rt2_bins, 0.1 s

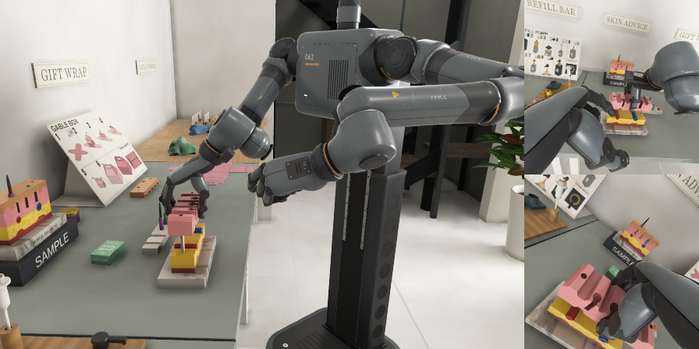R 598 47 133, 1 0 -100, 81 -58 1, 44, tips 16 15 124, 26 75 125, 6 75 124, -15 75 121. L 502 242 224, -28 -66 -70, -92 38 0, 40, tips 17 -8 123, 27 -84 125, 6 -43 75, -13 -40 66. Base. Camera 924 773 471, -57 -77 -30, -80 59 1

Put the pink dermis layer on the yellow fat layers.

0 128 128 128 128 128 128 177 128 128 128 128 128 128 128 128 128 128 128 128 128 128 128 128 128 128 148 128 128 128 128 128 128 128 128 128 128 128 128 128 128 128
